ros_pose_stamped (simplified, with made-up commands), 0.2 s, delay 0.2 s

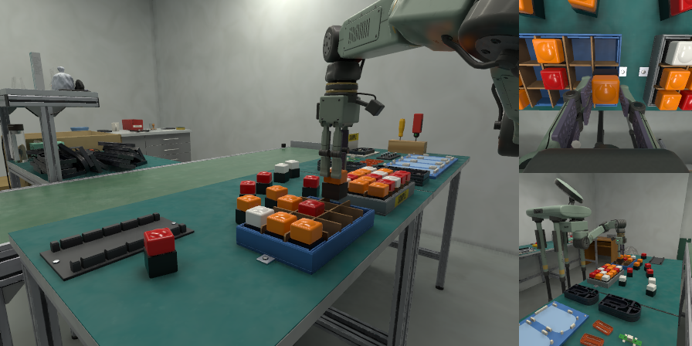R 539 124 122, 1 0 -100, 3 -100 0, 38. Base. Camera 246 697 241, 65 -73 -21, -74 -67 0
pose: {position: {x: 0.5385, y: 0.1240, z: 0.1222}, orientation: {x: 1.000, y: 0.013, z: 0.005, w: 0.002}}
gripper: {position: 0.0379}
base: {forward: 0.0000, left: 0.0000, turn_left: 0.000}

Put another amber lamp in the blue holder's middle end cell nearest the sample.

pose: {position: {x: 0.5385, y: 0.1255, z: 0.0945}, orientation: {x: 1.000, y: 0.009, z: 0.004, w: 0.002}}
gripper: {position: 0.0000}
base: {forward: 0.0001, left: 0.0001, turn_left: 0.000}
